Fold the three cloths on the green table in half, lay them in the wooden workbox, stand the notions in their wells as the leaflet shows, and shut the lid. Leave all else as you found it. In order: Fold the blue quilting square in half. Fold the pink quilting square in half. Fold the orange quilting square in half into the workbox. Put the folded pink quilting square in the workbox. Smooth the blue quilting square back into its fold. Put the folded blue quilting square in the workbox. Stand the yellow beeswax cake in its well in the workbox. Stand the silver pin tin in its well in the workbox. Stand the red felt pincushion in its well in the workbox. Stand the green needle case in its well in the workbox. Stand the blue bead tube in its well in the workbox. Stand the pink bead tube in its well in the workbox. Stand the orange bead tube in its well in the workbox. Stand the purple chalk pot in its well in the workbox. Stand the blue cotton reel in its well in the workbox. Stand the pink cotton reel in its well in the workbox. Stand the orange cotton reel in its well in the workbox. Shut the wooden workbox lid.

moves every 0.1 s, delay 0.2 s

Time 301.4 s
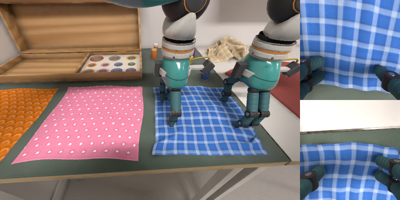C542 R558563313500600500506500400070t500456646i512543646m488543646e614464284 L518563314500600500506500400071t500545646i512457646m488457646e450482291 E497542

Rt500505500i500495500 Lt500495500i500505500m500505500
Rt500505500i500495500m500495500 Lt500495500i500505500m500505500
Rt500505500i500495500m500495500 Lt500495500i500505500m500505500
Rt500505500i500495500m500495500 Lt500495500i500505500m500505500
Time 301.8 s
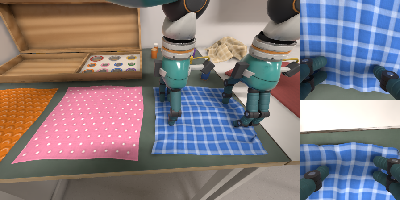C542 R558563313500600499506499400062t500462646i512541647m488540646e614464284 L518563314500600500506500400065t500542646i512460646m488460647e450482291 E497542

Rt500505500i500495500m500495500 Lt500495500i500505500m500505500
Rt500505500i500499500m500495500 Lt500495500i500505500m500505500
Rt500506500i500501500m500495500 Lt500495500i500505500m500505500
Rt500506500m500495500 Lt500495500i500505500m500505500
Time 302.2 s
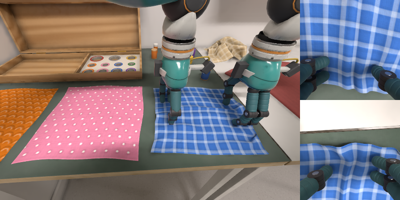C542 R558563313500600500506500400054t500467646i512539647m488536646e614464284 L518562314500600500506500400059t500539646i512464647m488463647e450482291 E497542

Rt500506499 Lt500495500i500505500m500505500
Rt500506499m500495500 Lt500495500i500505500m500505500
Rt500506500 Lt500494500i500505500m500505500
Rt500505500m500495500 Li500505500m500505500
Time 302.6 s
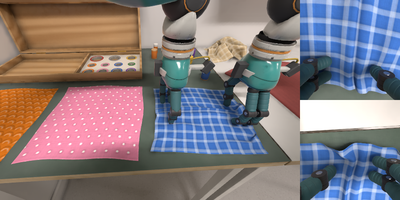C542 R558563313500600500506500400047t500473646i512539647m488534646e614464284 L518562314500600500506500400054t500537646i512467647m488466647e450482291 E497542

Rt500505500 Lt500494500i500505500m500505500
Rt500505500m500495500 Lt500497500i500505500m500506500
Rt500505500 L499503500t500499499i500505500
Rt500505500m500495500 Li500506500m500506500
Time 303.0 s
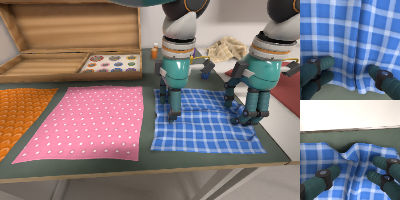C542 R558563313500600500506500400041t500478646i512539647m488532646e614464284 L518562313500600500506500400047t500535646i512471647m488470647e450482291 E497542

Rt500506500m500495500 Li500506500m500506500
Rt500506500m500495500 Li500506500m500506500
Rt500501499m500495500 Li500506499m500506499
Rm500495500 Li500506499m500507499
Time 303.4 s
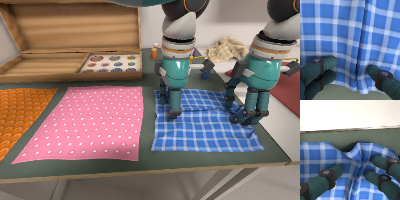C542 R558563313500600500506500400035t500482646i512539647m488528647e614464284 L518562314500600501506501400043t500534645i512475647m488473647e449482291 E497542

Rt500500499m500495500 Li500506499
Rm500495500 Li500501500m500506500
Rm500495500 Lm500505500
Rm500495500 Lm500505500
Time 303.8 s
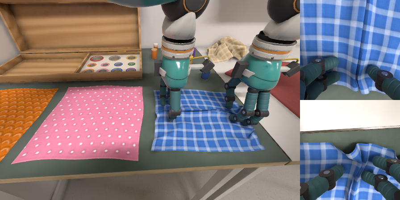C542 R558563313500600500506500400032t500483645i512539647m488523646e614464284 L518562314500600501506501400039t500534645i512476647m488479646e449482291 E497542

Rm500495500 Li500501500m500505500
Rt500501500i500499500m500499500 Lm500505500
Rt500506498i500495499m500495498 Lm500505500
Rt500509496i500492499m500492497 Lm500505500
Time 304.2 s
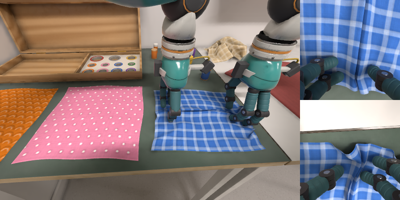C542 R558563313500600499506499400031t500483645i512539647m488522647e614464284 L518562314500600501506501400037t500534645i512475647m488485647e449482291 E497542

Rt500502500i500497500m500496500 Lm500506500
Rt500501502i500495501m500498501 Lt500498500i500502499m500502499
Rm500498502 Lt500493499i500505499m500505498
Rt500502501m500497501 Lt500489498i500508498m500509496
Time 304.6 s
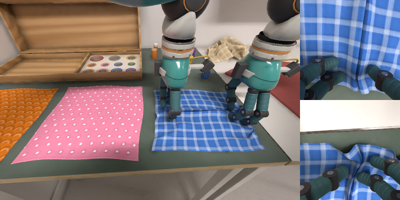C542 R558563313500600500506500400021t500488644i512536646m488517646e614464284 L518562314500600501506501400035t500534645i512476647m488487647e449482291 E497542

Rt500504500i500495500m500496500 Lt500489498i500508498m500510497
Rt500505500i500495500m500495500 L500502500t500491498i500507498m500508497
Rt500505500i500494500m500494500 Lt500493499i500506499m500506499
Rt500505500i500494500m500499500 Lt500494499i500505499m500505499
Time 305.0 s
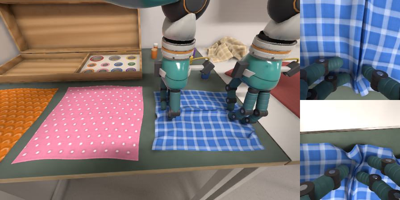C542 R558563313500600500506500400016t500490645i512532647m488516647e614464284 L518563313500600500506500400018t500524644i512484645m488495644e449483291 E497542

Rt500505500i500494500 Lt500495499i500504500
Rt500505500i500494500 Lt500496500i500504500m500504500
Ri500494500 Lt500496500i500504500
Ri500494500 Lt500496500i500504500m500504500
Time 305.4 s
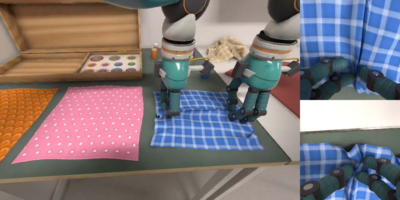C542 R558563313500600500506500400007t500496646i512525647m488516647e614464284 L518563314500600500506500400006t500518643i512489644m488500643e449483291 E497542

Ri500494500 Lt500496499i500504499m500504499
Ri500494500 Lt500496499i500504499m500505499
Ri500494500 Lt500495499
Ri500494500
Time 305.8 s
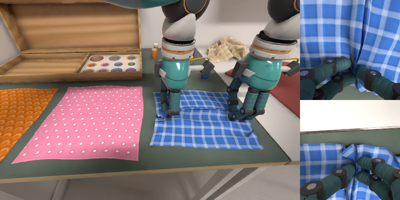C542 R558563313500600500506500400002t500499646i512518647m488516647e614464284 L518563313500600500506500400001t500516643i512494644m488502644e450483291 E497542

Ri500494500 Li500502500m500505498
Ri500493500 Lt500494498i500502500m500506498
Ri500497499
Rt500505498i500494498m500496499 Li500502500
Rt500508495i500491496m500493497
Rt500510495i500490496m500491497
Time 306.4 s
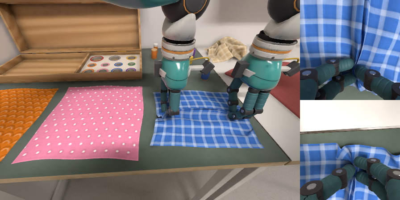C542 R558563313500600500506500400000t500499646i512514648m488515647e614464284 L518563313500600500506500400000t500515644i512497643m488503645e450483291 E497542

Rt500509495i500490496 Lt500493498
hold
Li500501500
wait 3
R500499501 L500499501
R500495501 L500496501
R500491500 L500492500t500493497
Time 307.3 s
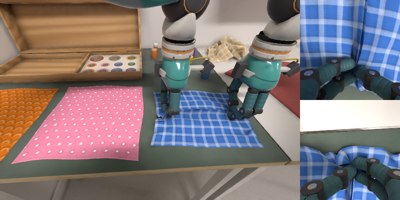C542 R558563313500600500506500400000t500500645i512512647m488513646e614464284 L518563313500600500506500400000t500515644i512498644m488503645e450483291 E497542

R500489500 L500489500
R500489500 L500488500
R500489500 L500489500
R500489500 L500489500i500501500
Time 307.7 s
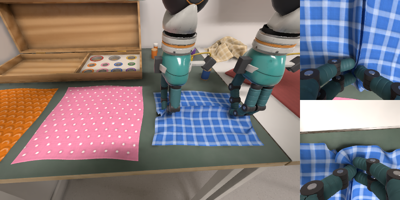C542 R558560313500600500506500400000t500500645i512512647m488513646e615462283 L518560313500600500506500400000t500514644i512499644m488502645e449481291 E497542

R500490500 L500490500
R500491500 L500491500
R500493500 L500493500
R500496500 L500496500
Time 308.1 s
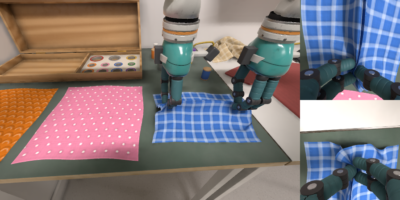C542 R558555313500600500506500400000t500500645i512512647m488513646e616460282 L518555314500600500506500400000t500514644i512499644m488502645e448478292 E497542

hold
hold
hold
R500496500 L500496500
R500491500 L500491501
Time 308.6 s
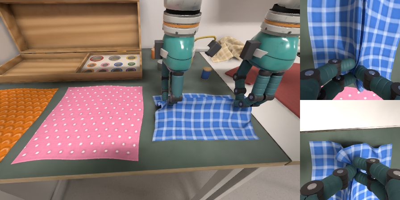C542 R558553313500600500506500400000t500500645i512512647m488513646e616459282 L518553313500600500506500400000t500514644i512499644m488502645e448477292 E497542

R500487501 L500488501e499490502
R500486501 L500487501
R500484501 L500485501
R500482502e501487497 L500483501
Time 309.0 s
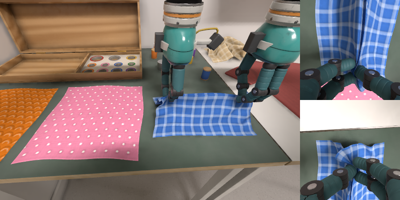C542 R558549313500600500506500400000t500500645i512512647m488513646e617457281 L518549314500600500506500400000t500514644i512499644m488502645e447475292 E497542

R500480502 L500482501
R500480502 L501481502
R500484504500500500500 L500483504500500500500
R499487510502500500500 L500485508502500500500
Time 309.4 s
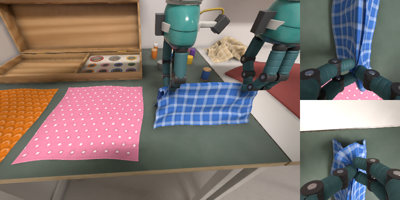C542 R555539308500600500504500400000t500500645i512512647m488513646e613451273 L514540309500600500504500400000t500514644i512499644m488502645e443469289 E497542

R499491516504500500500 L499489513503500500500
R499494519505500500500 L499493517505500500500
R500495520505500500500 L499495519505500500500
R500496520505500501500 L499496520505500501500
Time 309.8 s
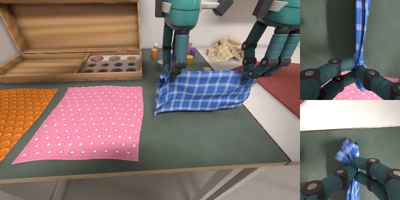C542 R555535313500600504504504400000t500500645i512512647m488513646e613449273 L514535313500600503504503400000t500514644i512499644m488502645e443466289 E497542

R499496520505500501500 L500496518505500501500
R499496518505500500500 L500496517505500500500
R499496517505500500500 L499496515505500500500
R500497515504500500500 L499497513505500500500
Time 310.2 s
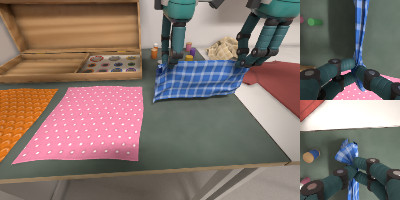C542 R554533322499599511504511401000t500500645i512512647m488513646e612449274 L514533322499599511504511401000t500514644i512499644m488502645e445465289 E497542

R500498513503500500500 L500498511504500500500
R500498510503500500500 L500498510
R500499506 L500498506501500500500
Re499496501
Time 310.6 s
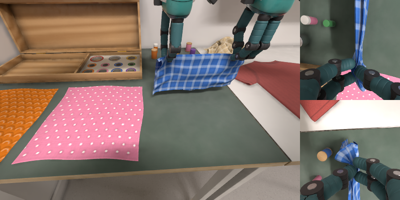C542 R554531328499599516504516401000t500500645i512512647m488513646e611449275 L514532327500599517504517401000t500514644i512499644m488502645e445464289 E497542

Le500496501
hold
hold
L500501500500500500500
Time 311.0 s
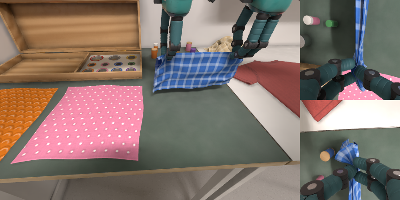C542 R557532335499598518506518402000t500500645i512512647m488513646e614449282 L517532333499599517506517402000t500514644i512499644m488502645e449464293 E497542

L500501500
hold
hold
hold
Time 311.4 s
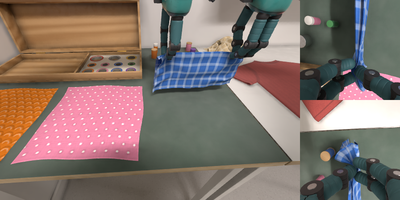C542 R557532335499598518506518402000t500500645i512512647m488513646e614449282 L517532333499598517506517402000t500514644i512499644m488502645e449464293 E497542

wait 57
B497500500
B486500500
B471499500
L500498496 B457499500
B450499499
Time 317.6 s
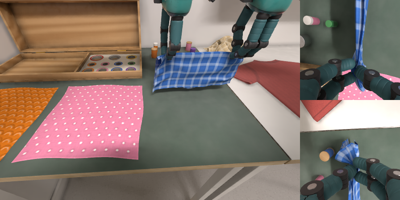C542 R557533334499599517506517402000t500500645i512512647m488513646e614449280 L517533333499599517506517402000t500514644i512499644m488502645e449464292 E497542

B453499499
B465499500
B482500500
hold
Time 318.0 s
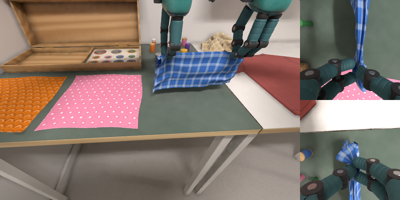C542 R554531327499598518505518402000t500500645i512512647m488513646e610448275 L514531326499598518505518402000t500514644i512499644m488502645e445463288 E497542

R499502504499500500500
hold
hold
hold
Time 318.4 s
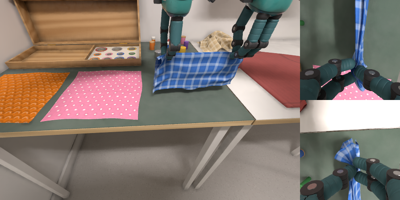C542 R552531331499598517505517402000t500500645i512512647m488513646e608448278 L512531330499598517505517402000t500514644i512499644m488502645e444462291 E497542

hold
hold
hold
hold
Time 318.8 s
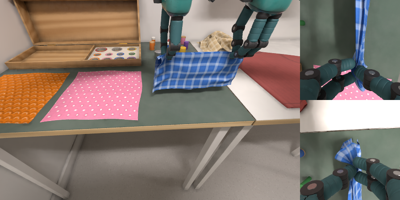C542 R552531331499598517505517402000t500500645i512512647m488513646e608448278 L512531330499598517505517402000t500514644i512499644m488502645e444462291 E497542

hold
hold
hold
hold
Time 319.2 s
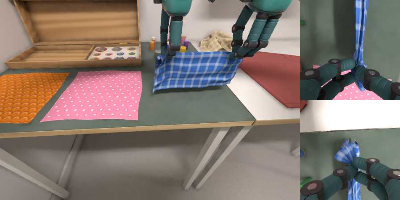C542 R552531331499598517505517402000t500500645i512512647m488513646e608448278 L512531330499598517505517402000t500514644i512499644m488502645e444462290 E497542

hold
hold
R499504500501500500500 L499504499501500500500
R498509500 L498509498
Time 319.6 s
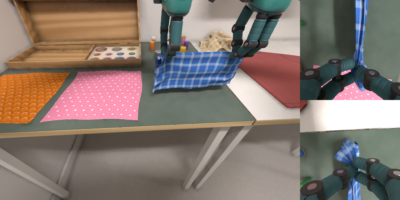C542 R552531331499598517505517402000t500500645i512512647m488513646e608448278 L512531330499598517505517402000t500514644i512499644m488502645e444462290 E497542

R497512500502499500500 L497512498502500500500
R497512499503499500500 L497512497503500500500
R498513496504500500500 L498513495504500500500
R499513494505500500500 L499513493505500501500
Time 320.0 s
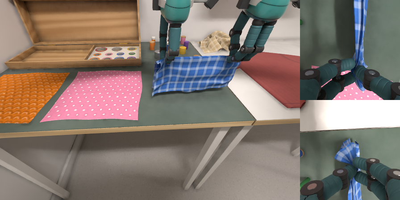C542 R551534331499598519505519402000t500500645i512512647m488513646e608449278 L511534329499598519505519402000t500514644i512499644m488502645e443464290 E497542

R500513491506500501500 L500512490506500501500
R501514488507500501500 L500513487507500500500
R500514486508500500500 L500514486507500500500
R500514485508500500500 L500514485508500501500
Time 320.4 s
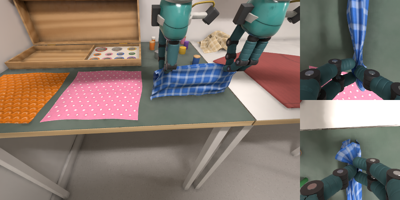C542 R551539329499597526505526404000t500500645i512512647m488513646e609452278 L511539326499597526505526404000t500514644i512499644m488502645e441466290 E497542

R500514485509500501500 L501514484508500501500
R500514484509500501500 L501514484509500500500e503505500
R500514484509500500500 L500514484509500500500e504505499
R500514484509500500500 L500514484509500501500
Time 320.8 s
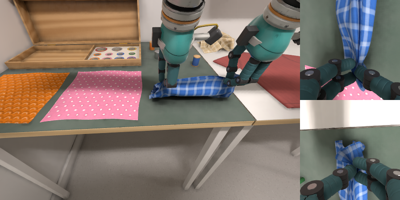C542 R551545323498593537505537407000t500500645i512512647m488513646e613456275 L511545320498593537505537407000t500514644i512499644m488502646e440469290 E497542

R499514484509499501500 L500514484509500501500
R500514484509499501500 L500514484508500501500
R500511485508500501500 L500510485508500500500
R500508486508500500500 L500508486508500500500
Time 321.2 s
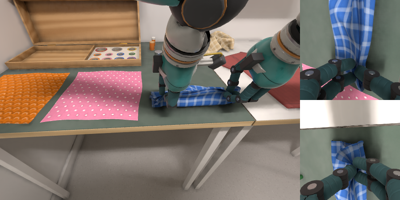C541 R554552319497587549506549413000t500500645i512512647m488513646e619464277 L514552317497587549506549413000t500514644i512499644m488502646e446473291 E497542

R500507487507500500500 L500508486507500501500
R500506488507500500500 L500507488506500501500
R500506489506500500500 L501505489506500501500e509505499
R500505490506500500500 L500505490505500500500e509505499
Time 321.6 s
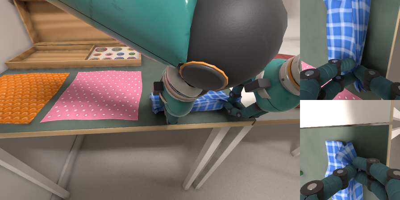C541 R554556313496581559506559419000t500501645i512512647m488513646e621471275 L514556311496581559505559419000t500514644i512499644m488502646e449478290 E497542

R499505491505500501500 L500504490505500500500
R500504492504500501500 L500504492504500500500
R500502495 L500502495
L500501498501500500500
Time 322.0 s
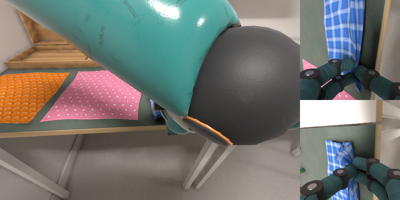C542 R551557306496576565504565425000t500501645i512512647m488513646e618475269 L510557303497576565504565424000t500514644i512499644m488502646e449479288 E497542

L500500500
hold
hold
hold
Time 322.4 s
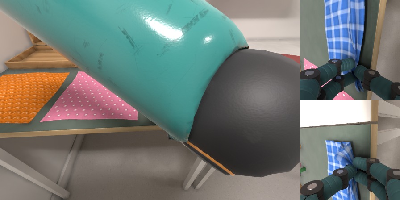C542 R551557305496574567504567426000t500501645i512512647m488513646e618477268 L510557302497574567504567426000t500514644i512499644m488502646e450480287 E497542

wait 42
R500501497501500500500 L500501497
R500503495502500500500 L500503495501500500500
R500504493502500500500 L500504493502500501500
R501503493502500500500 L500503493503500500500
R501503493502500500500 L500503493
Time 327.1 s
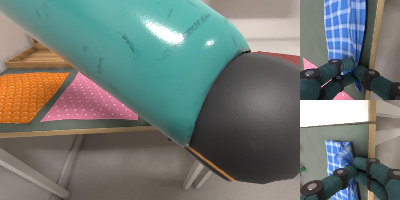C542 R551558304496574568504568427000t500501644i512512647m488513646e618478268 L510558301497574567504567426000t500514644i512499644m488502646e450481287 E497542

R500504493502500500500 L499504493502500500500
R500504493502500500500e498505500 L499504493
R500504495 L500504494
R500502498 L500503497501500500500
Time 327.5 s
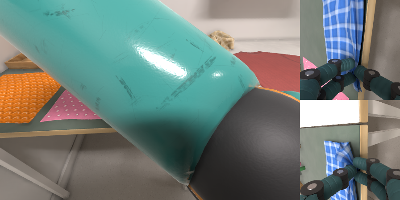C542 R551559301496572570504570429000t500501644i512512647m488513646e618481267 L510559298497572570504570429000t500514644i512499644m488502646e451484286 E497542

hold
hold
hold
hold
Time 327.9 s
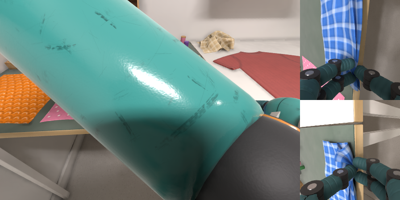C542 R551561299496571570504571429000t500501644i512512647m488513646e618482267 L510561297497571571504571430000t500514644i512499644m488502646e452485286 E497542

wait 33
Rm500492497
hold
hold
hold
hold
hold
hold
R500501498 L500500499
R500501497 L500500497
R500501496 L500501496
R500501496 L500501496
L500501497
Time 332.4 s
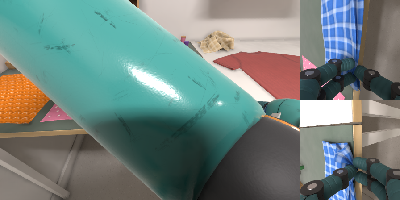C542 R551561299496571570504571429000t500501644i512512647m488513646e618482267 L510561296497571571504571430000t500514644i512499644m488502646e452485286 E497542

hold
hold
hold
hold
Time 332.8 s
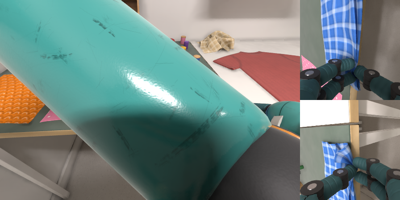C542 R551561298496571570504571429000t500501644i512512647m488513646e618483267 L510561295497571571504571430000t500514644i512499644m488502646e453486285 E497542

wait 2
Rt500504497i500494497m500495498 Lt500496498i500498500m500501498
Rt500490500i500503499m500503499 Lt500503500i500488502m500488500
Rt500477501i500510500m500510500 Lt500510502i500479503m500482501
Rt500475502i500513501m500512501 Lt500512502i500479502m500477501
Ri500510501m500509501 Li500486501m500482501
Rt500492500i500505500
hold
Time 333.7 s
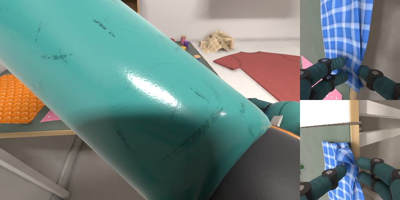C542 R551561298496571570504571429021t500482645i512519647m488520646e618483267 L510561295497571571504571430020t500522645i512482646m488487646e453486285 E497542

hold
hold
hold
R500499496498500500500 L501499496498500500500e502496501
R500498492496500500500 L501498492496500500500
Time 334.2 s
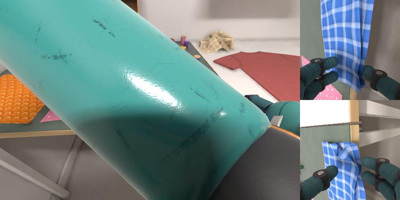C542 R551561298496571570504571429033t500474645i512524647m488524647e618483267 L510561295497571571504571430033t500526645i512475647m488476646e453486285 E497542

R501498491495500500500 L501498491495500500500
R501498491495500499500 L500497491494500500500
R500495493494500499500 L500495493494500500500
R500493495494500500500 L500493495494500500500
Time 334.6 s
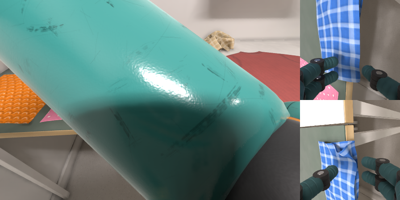C542 R551560295496575566504566425033t500474645i512524647m488524647e618482266 L510560292497575567504567426033t500526645i512475647m488476646e453485286 E497542

R500491497493500500500 L500491497493500500500
R500489498493500500500e500481505 L500489498493500499500
R498487499493500500500e493469514 L500487499493499499500
R500487500492500499500e487459520 L500486499492499500500
